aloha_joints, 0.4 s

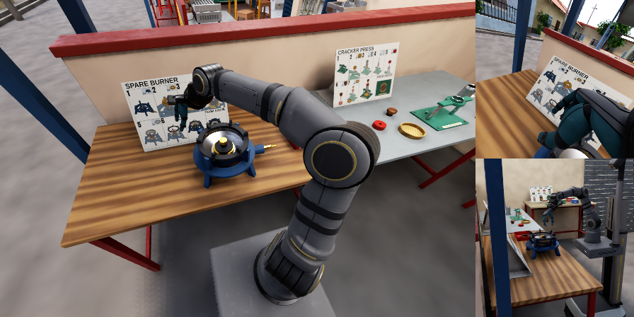R joints 54 22 83 94 -14 42 23, 505 195 1082, -8 38 -92, 98 20 0, 25, tips 13 13 104, 13 66 105, 6 37 62. Torso joints 489. Base. Camera 13 138 1456, 62 -17 -77, -27 -96 0
[0.942, 0.377, 1.455, 1.635, -0.242, 0.738, 0.410, 0.32, 0.013, 0.013, 0.104, 0.013, 0.066, 0.105, 0.006, 0.037, 0.062, 0.489, 0.000, 0.000, 0.000]

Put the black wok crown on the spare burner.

[0.812, 0.557, 1.478, 1.538, -0.161, 0.749, 0.365, 0.32, 0.013, 0.013, 0.104, 0.013, 0.066, 0.105, 0.006, 0.037, 0.062, 0.489, 0.000, 0.000, 0.000]
